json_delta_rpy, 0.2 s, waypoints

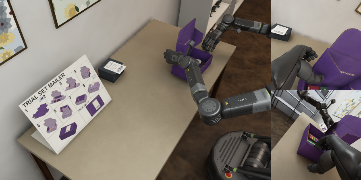R 527 -186 72, 6 44 -90, 10 89 44, 59, tips 15 9 124, 21 84 126, 4 83 125, -13 84 122, -27 87 109. L 645 67 156, 28 -82 -50, -95 -32 0, 59, tips 15 -8 125, 21 -82 125, 4 -82 125, -13 -83 122, -27 -85 110. Base. Camera 124 1159 1089, 41 -55 -73, -80 -60 0

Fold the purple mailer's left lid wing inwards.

{"right": {"position": {"x": -1.9, "y": 0.3, "z": -9.4}, "rotation": {"roll": -1.3, "pitch": 0.7, "yaw": 0.2}, "grip": 0.59, "thumb": {"thumb_x": -0.1, "thumb_y": -0.6, "thumb_z": -0.3}, "index": {"index_x": 0.0, "index_y": 0.2, "index_z": 0.2}, "middle": {"middle_x": -0.1, "middle_y": -4.0, "middle_z": 2.0}, "ring": {"ring_x": 0.0, "ring_y": 0.2, "ring_z": 0.0}}, "left": {"position": {"x": 0.6, "y": -1.0, "z": -0.1}, "rotation": {"roll": 0.0, "pitch": 0.0, "yaw": 0.1}, "grip": 0.60, "thumb": {"thumb_x": 1.0, "thumb_y": 1.0, "thumb_z": 0.0}, "index": {"index_x": 0.0, "index_y": 1.0, "index_z": 0.0}, "middle": {"middle_x": 0.0, "middle_y": 1.0, "middle_z": 0.0}, "ring": {"ring_x": 0.0, "ring_y": 1.0, "ring_z": 0.0}, "little": {"little_x": 0.0, "little_y": -1.0, "little_z": 0.0}}}
